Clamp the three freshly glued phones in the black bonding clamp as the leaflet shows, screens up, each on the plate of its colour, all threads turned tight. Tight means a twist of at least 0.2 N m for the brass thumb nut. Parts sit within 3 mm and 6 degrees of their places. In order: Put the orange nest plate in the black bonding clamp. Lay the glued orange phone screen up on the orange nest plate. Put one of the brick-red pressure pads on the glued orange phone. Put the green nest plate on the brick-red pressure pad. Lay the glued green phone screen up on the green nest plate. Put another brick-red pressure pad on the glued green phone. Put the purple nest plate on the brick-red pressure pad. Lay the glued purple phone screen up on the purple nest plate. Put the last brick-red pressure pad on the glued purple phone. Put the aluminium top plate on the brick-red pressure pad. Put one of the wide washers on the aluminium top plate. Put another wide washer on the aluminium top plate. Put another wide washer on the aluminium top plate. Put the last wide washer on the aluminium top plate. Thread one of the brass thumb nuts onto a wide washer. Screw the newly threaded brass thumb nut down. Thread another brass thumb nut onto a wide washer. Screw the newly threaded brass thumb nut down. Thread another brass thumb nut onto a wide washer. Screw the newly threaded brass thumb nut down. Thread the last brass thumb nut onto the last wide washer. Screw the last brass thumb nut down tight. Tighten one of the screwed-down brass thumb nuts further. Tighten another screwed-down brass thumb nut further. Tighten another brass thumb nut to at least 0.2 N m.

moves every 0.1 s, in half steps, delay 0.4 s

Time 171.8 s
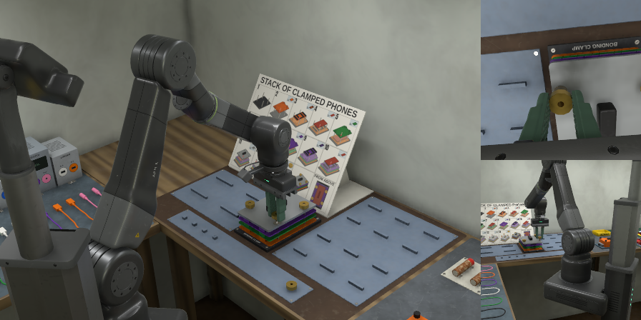C528 R509740622500600500436500577023e456617580

hold
hold
R499500499500550500500
R499500499500600500500
R497500500500620500500
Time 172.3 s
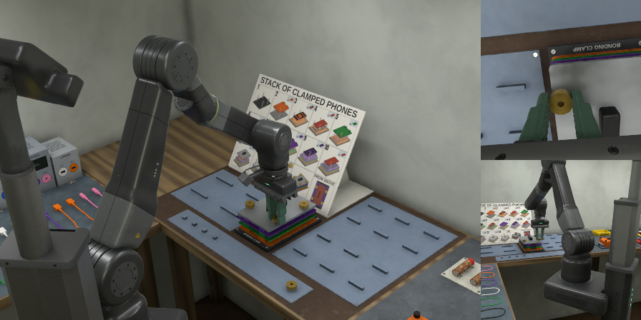C528 R509742621500600500436500577023e457618581

R497500500500620500500
R497500500500620500500
R497500500500620500500
R497500500500622500500
R497500500501622499500
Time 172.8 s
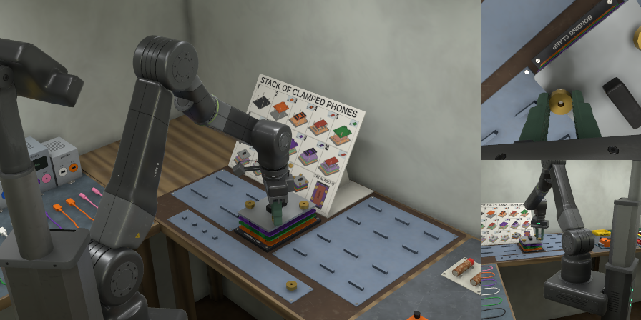C528 R509742621500600500499500600023e457618581

R499500501501620499500
R499500501500620500500
R499500501501622499500
R499498501501622499500
R499498501500622500500
